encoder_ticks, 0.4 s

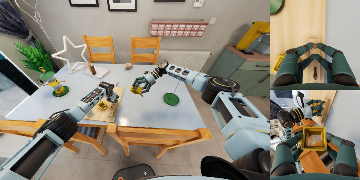R joints 80 38 -92 58 144 -75 94, 558 -121 241, -16 81 -57, -1 -58 -82, 51, tips 19 -35 131, 19 32 130, -19 32 130, -19 -35 131. L joints 60 4 -65 42 50 -65 105, 637 67 63, 26 -9 -96, -34 -94 0, 6, tips 18 11 131, 19 -11 131, -19 -5 131, -19 6 131. Torso joints 751. Base. Head -11 46. Camera 135 -17 682, 68 -14 -72, -20 -98 0
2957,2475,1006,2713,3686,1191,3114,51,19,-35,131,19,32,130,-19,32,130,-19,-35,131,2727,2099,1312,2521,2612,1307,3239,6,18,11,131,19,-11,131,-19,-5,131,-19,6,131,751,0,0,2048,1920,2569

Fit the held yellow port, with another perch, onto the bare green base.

2957,2476,1006,2714,3686,1192,3115,36,19,-14,127,19,2,120,-19,1,120,-19,0,120,2731,2114,1315,2554,2612,1285,3250,0,18,0,126,19,6,123,-19,13,121,-19,-12,121,751,0,0,2048,1919,2569
